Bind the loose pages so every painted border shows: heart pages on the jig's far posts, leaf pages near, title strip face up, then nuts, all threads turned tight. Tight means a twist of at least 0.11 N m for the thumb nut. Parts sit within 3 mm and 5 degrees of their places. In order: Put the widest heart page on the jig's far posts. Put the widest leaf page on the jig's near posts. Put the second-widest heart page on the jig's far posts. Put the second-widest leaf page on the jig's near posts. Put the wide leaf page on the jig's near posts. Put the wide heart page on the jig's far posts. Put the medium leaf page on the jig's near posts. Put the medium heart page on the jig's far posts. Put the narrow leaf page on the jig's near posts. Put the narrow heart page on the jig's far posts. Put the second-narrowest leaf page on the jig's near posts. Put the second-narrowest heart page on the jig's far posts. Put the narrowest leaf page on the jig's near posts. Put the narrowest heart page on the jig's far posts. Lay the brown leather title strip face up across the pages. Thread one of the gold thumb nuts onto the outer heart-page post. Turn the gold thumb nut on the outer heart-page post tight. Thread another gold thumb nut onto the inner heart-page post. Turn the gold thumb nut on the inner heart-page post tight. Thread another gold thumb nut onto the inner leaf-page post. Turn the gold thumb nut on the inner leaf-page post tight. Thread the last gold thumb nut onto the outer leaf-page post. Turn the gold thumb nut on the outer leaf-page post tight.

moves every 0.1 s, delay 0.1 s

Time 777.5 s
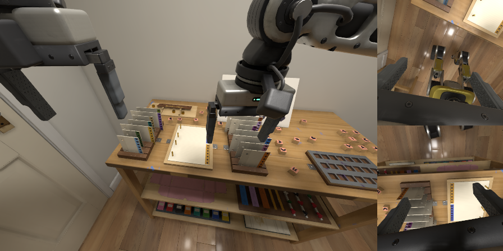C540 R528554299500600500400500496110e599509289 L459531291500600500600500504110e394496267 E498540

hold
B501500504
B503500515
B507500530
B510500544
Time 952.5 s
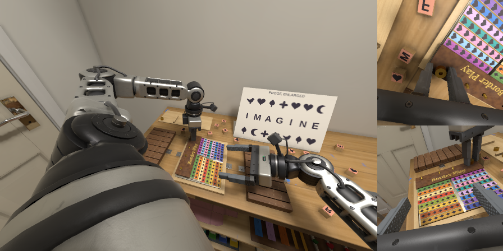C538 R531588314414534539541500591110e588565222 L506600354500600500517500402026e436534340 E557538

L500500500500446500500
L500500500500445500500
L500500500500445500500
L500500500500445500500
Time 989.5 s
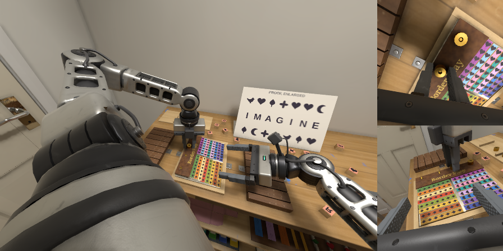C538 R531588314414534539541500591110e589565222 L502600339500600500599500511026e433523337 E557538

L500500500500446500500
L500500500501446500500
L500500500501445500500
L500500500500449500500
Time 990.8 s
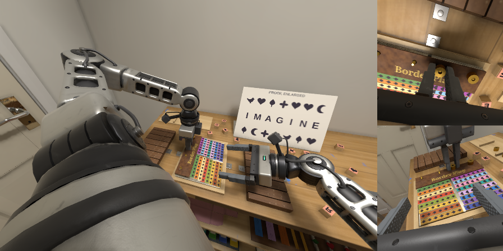C538 R531588314414534539541500591110e589565222 L502600339500600500524500597018e433523337 E557538

L500500500500524500500
L500500500500544500500
L500500500500553500500
L500500500500555500500
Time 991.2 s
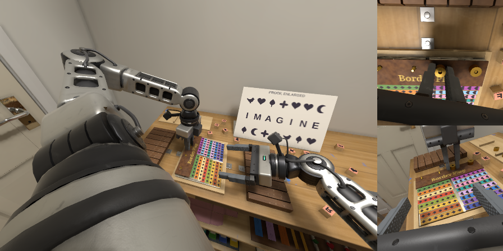C538 R531588314414534539541500591110e589565222 L502600339500600500556500583018e433522337 E557538

L500500500500555500500
L500500500500555500500
L500500500500555500500
L500500500500555500500
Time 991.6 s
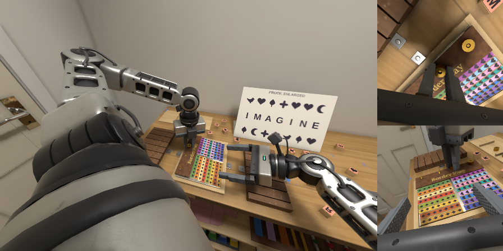C538 R531588314414534539541500591110e589565222 L502600339500600500597500525018e433522337 E557538

L500500500500555500500
L500500500500555500500
L500500500500555500500
L500500500500555500500
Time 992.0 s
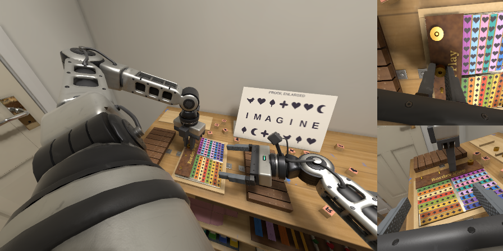C538 R531588314414534539541500591110e589565222 L502600339500600500577500436018e433522337 E557538

L500500500500555500500
L500500500500555500500
L500500500500554500500
L500500500500554500500
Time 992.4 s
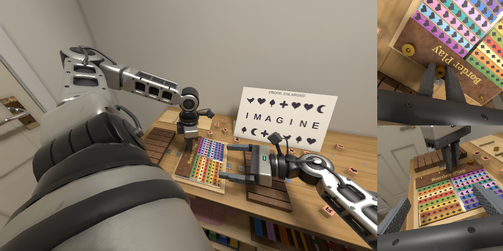C538 R531588314414534539541500591110e589565222 L502600339500600500504500400018e433521337 E557538

L500500500500555500500
L500500500500555500500
L500500500500555500500
L500500500500555500500
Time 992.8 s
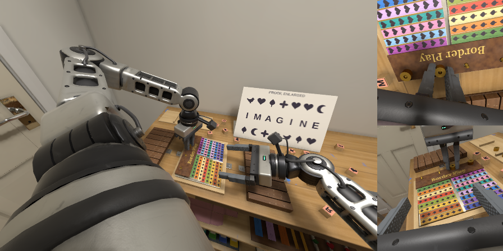C538 R531588314414534539541500591110e589565222 L502600339500600500429500429018e434521337 E557538

L500500500500555500500
L500500500500555500500
L500500500500555500500
L500500500500555500500
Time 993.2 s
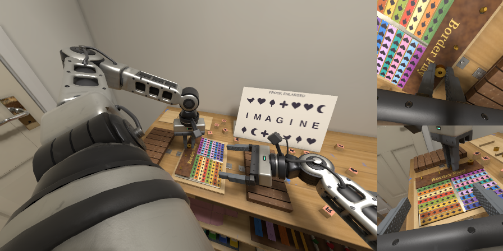C538 R531588314414534539541500591110e589565222 L502600339500600500400500505018e434521337 E557538

L500500500500555500500
L500500500500555500500
L500500500500555500500
L500500500500551500500
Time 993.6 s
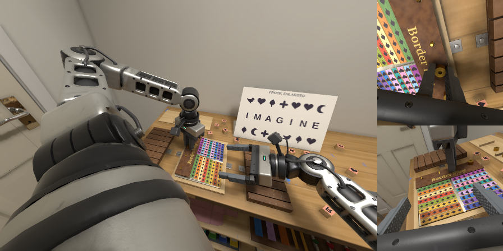C538 R531588314414534539541500591110e589565222 L502600339500600500437500578018e434521337 E557538

L500500500500532500500
hold
L500500500500502500500
hold
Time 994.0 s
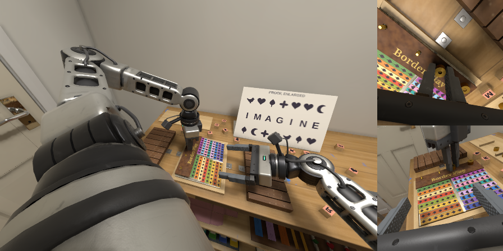C538 R531588314414534539541500591110e589565222 L502600339500600500481500598018e434521337 E557538

hold
L500500500500499500510
L500500500500499500508
L500500500500500500500
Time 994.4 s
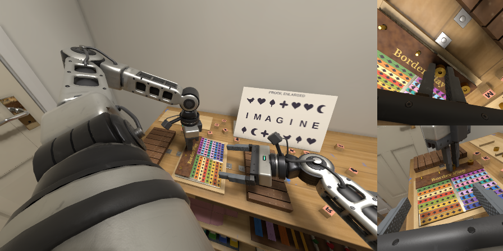C538 R531588314414534539541500591110e589565222 L502600339500600500481500598026e434521337 E557538

hold
L500500500500496500500
L500500500500477500500
L500500500500456500500
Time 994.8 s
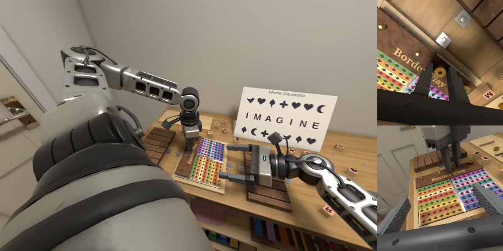C538 R531588314414534539541500591110e589565222 L502600339500600500479500598026e434521337 E557538

L500500500500447500500
L500500500500445500500
L500500500500445500500
L500500500500445500500
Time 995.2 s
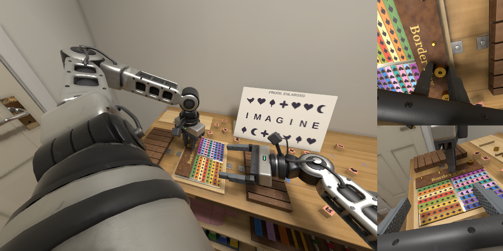C538 R531588314414534539541500591110e589565222 L502600339500600500419500558026e434521337 E557538

L500500500500445500500
L500500500500445500500
L500500500500446500500
L500500500500446501500
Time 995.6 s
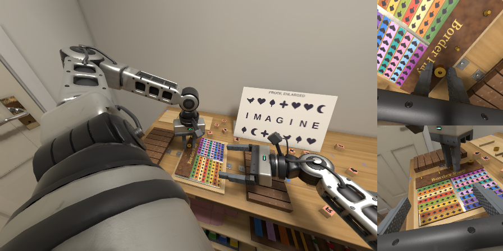C538 R531588314414534539541500591110e589565222 L502600339500600500402500479026e434521337 E557538

L500500500500445501500
L500500500500445500500
L500500500500445500500
L500500500500445500500e498503500
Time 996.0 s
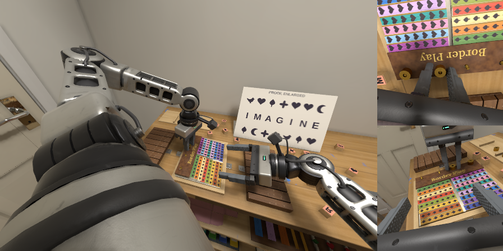C538 R531588314414534539541500591110e589565222 L502600339500600500441500419026e434521337 E557538

L500500500500445500500
L500500500500445500500
L500500500500445500500
L500500500500445500500
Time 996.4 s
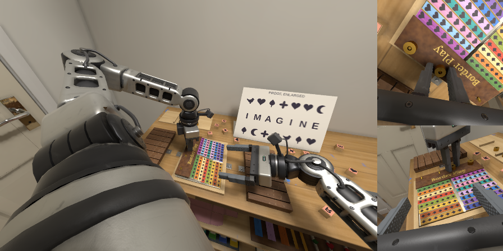C538 R531588314414534539541500591110e589565222 L502600339500600500531500405026e433523337 E557538

L500500500500445500500
L500500500500445500500
L500500500500445500500
L500500500500445500500
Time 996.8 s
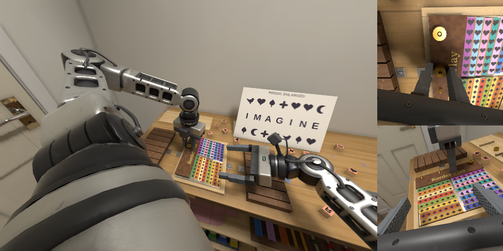C538 R531588314414534539541500591110e588565222 L502600339500600500591500459026e433523337 E557538

L500500500500445500500
L500500500500445500500
L500500500500446500500
L500500500500446500500
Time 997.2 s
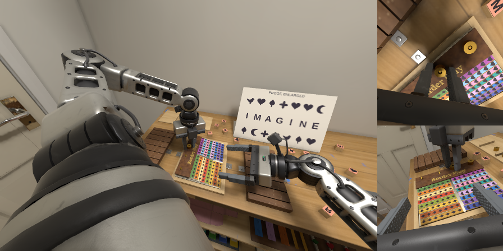C538 R531588314414534539541500591110e588565222 L502600340500600500595500531026e433523337 E557538

L500500500500445500500
L500500500500448500500
L500500500500468500500
L500500500500489500500
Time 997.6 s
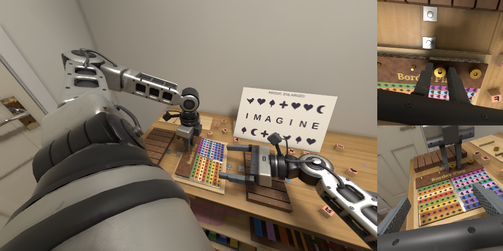C538 R531588314414534539541500591110e588565222 L502600340500600500534500594026e433523337 E557538

hold
hold
L500500500500501500486
hold
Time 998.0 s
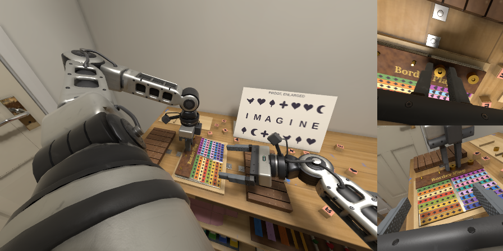C538 R531588314414534539541500591110e588565222 L502600340500600500524500597026e433523337 E557538

hold
hold
L500500500500504500500
L500500500500523500500
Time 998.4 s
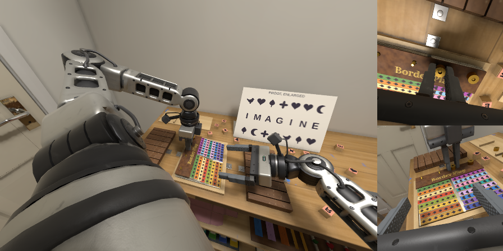C538 R531588314414534539541500591110e588565222 L502600339500600500526500597017e433523337 E557538

L500500500500543500500
L500500500500553500500
L500500500500555500500
L500500500500555500500
